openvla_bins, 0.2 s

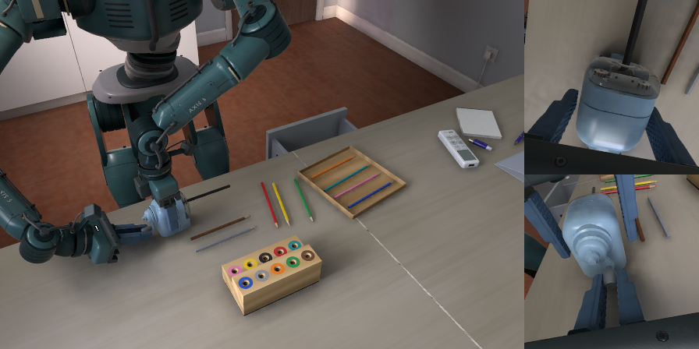R -257 127 981, 76 -1 65, 54 56 -63, 13. L -214 86 998, 1 77 64, 55 53 -65, 73. Base. Camera 762, 0 -76 -65

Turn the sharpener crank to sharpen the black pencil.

128 128 128 128 128 128 28 128 128 128 128 128 128 169 128 128 128
